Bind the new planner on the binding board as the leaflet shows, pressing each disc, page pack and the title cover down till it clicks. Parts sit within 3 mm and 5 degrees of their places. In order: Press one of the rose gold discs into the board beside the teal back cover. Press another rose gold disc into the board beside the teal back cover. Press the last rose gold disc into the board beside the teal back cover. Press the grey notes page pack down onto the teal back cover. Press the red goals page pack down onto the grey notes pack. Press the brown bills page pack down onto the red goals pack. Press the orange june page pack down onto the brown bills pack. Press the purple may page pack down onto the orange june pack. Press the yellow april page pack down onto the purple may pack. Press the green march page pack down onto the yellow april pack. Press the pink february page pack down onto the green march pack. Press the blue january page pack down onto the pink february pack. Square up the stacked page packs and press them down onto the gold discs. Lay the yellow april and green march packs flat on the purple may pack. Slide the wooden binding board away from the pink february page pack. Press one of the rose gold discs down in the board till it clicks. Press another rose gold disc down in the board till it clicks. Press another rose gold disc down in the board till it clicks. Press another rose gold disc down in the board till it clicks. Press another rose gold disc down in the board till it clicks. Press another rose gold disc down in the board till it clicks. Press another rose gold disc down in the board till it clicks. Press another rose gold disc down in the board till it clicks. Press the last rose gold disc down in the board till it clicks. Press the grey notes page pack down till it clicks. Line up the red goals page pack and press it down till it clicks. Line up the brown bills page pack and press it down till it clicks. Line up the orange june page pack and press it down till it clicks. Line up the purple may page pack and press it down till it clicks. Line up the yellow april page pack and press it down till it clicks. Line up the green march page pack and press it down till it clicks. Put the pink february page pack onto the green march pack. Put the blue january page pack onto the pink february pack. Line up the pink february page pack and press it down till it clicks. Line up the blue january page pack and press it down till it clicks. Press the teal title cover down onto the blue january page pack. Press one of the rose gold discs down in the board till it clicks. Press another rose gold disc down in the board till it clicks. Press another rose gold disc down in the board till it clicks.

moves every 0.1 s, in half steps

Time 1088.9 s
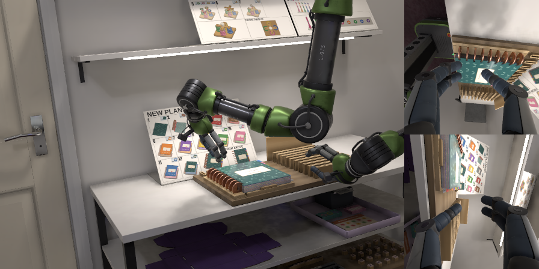C512 R581596584443498582486402488036t500473645i512526647m488526646e681556580 L506585593538591514460502592036t500527645i512474647m488474646e569555538

L487426476
L490440478
L495460487
hold
hold
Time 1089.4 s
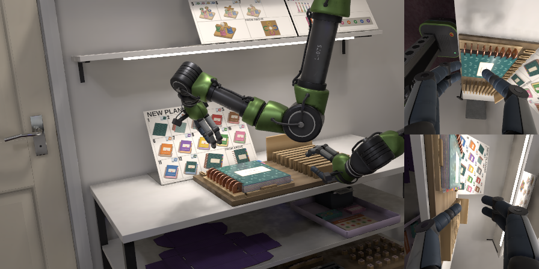C512 R581596584443498582486402488036t500473645i512526647m488526646e681556580 L503574589538591514460502592037t500528645i512473647m488474646e565554539

hold
hold
hold
hold
hold
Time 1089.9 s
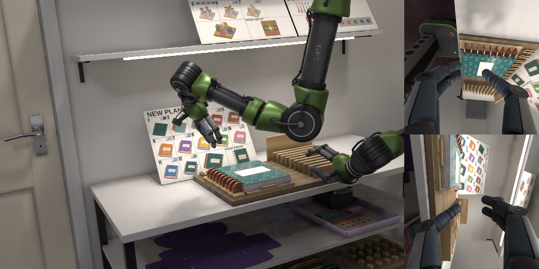C512 R581596584443499582486402488036t500473645i512526647m488526646e681556580 L503574589538591514460503592037t500528645i512473647m488474646e565554539

hold
hold
hold
hold
hold
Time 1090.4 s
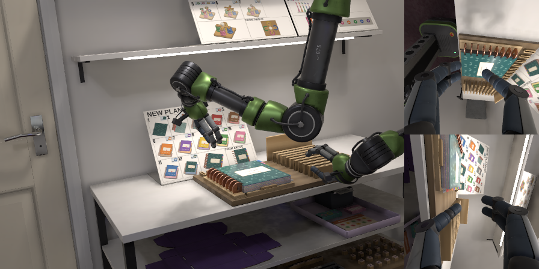C512 R581596584443499582486402488036t500473645i512526647m488526646e681556580 L503574589538591514460503592037t500528645i512473647m488474646e565554539

done
